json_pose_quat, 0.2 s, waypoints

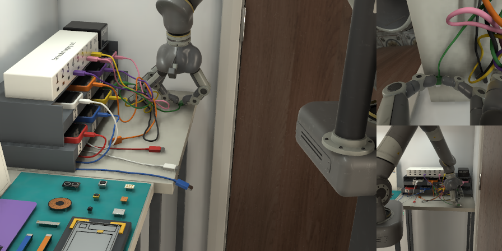R 490 364 863, 19 -9 -98, 38 92 -1, 9, tips 0 -17 158, 30 123 158, 0 15 160, -30 125 157. Base. Camera -944 607 1415, 90 -17 -39, -17 -99 4
{"arm": {"position": [0.490, 0.364, 0.863], "rotation": [0.100, 0.193, 0.976, -0.026], "gripper": 0.009, "thumb": [0.000, -0.017, 0.158], "index": [0.030, 0.123, 0.158], "middle": [0.000, 0.015, 0.160], "ring": [-0.030, 0.125, 0.157]}, "base": [0.000, 0.000, 0.000]}

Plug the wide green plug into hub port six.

{"arm": {"position": [0.489, 0.364, 0.863], "thumb": [0.000, -0.018, 0.158], "index": [0.030, 0.126, 0.156]}}
